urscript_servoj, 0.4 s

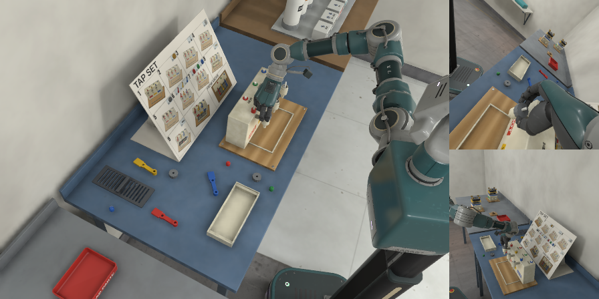R joints 45 97 -72 90 137 -62 -98, 350 -463 980, 0 0 -100, 32 95 0, 25, tips 13 26 124, 24 66 125, 6 66 125, -10 40 60, -21 40 54. Torso joints 799. Base. Camera 468 510 2042, 1 -60 -80, -99 -11 7
servoj([0.7819, 1.6909, -1.2526, 1.5699, 2.3892, -1.0878, -1.7114])
rq_move(187)
set_thumb([0.013, 0.026, 0.124])
set_index([0.024, 0.066, 0.125])
set_middle([0.006, 0.066, 0.125])
set_ring([-0.010, 0.040, 0.060])
set_little([-0.021, 0.040, 0.054])
set_torso([0.799])
set_base([0.000, 0.000, 0.0000])

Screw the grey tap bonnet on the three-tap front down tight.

servoj([0.6716, 1.8889, -1.3226, 1.8670, 2.3933, -0.4216, -1.0851])
rq_move(226)
set_thumb([0.018, 0.046, 0.118])
set_index([0.022, 0.055, 0.122])
set_middle([0.006, 0.056, 0.122])
set_ring([-0.010, 0.041, 0.057])
set_little([-0.021, 0.040, 0.052])
set_base([0.000, 0.000, 0.0003])
